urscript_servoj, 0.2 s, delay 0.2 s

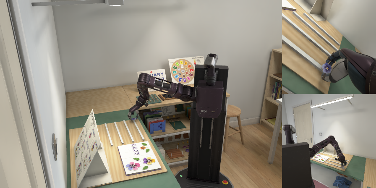R joints 145 61 83 115 -61 -67 -136, 35 -569 840, 5 1 -100, 50 -86 2, 31, tips 13 17 105, 20 61 106, 5 61 106, -9 34 53, -18 33 48. Torso joints 594. Base. Camera 1783 -24 1819, -89 -24 -39, -25 97 -3
servoj([2.5360, 1.0648, 1.4446, 2.0066, -1.0726, -1.1644, -2.3733])
rq_move(156)
set_thumb([0.013, 0.017, 0.105])
set_index([0.020, 0.061, 0.106])
set_middle([0.005, 0.061, 0.106])
set_ring([-0.009, 0.034, 0.053])
set_little([-0.018, 0.033, 0.048])
set_torso([0.594])
set_base([0.000, 0.000, 0.0000])

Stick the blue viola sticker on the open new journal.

servoj([2.5338, 1.0472, 1.4380, 2.0138, -1.0836, -1.1708, -2.3672])
rq_move(203)
set_thumb([0.013, 0.022, 0.104])
set_index([0.020, 0.060, 0.106])
set_middle([0.005, 0.059, 0.105])
set_little([-0.017, 0.033, 0.047])
set_base([0.000, 0.000, -0.0006])
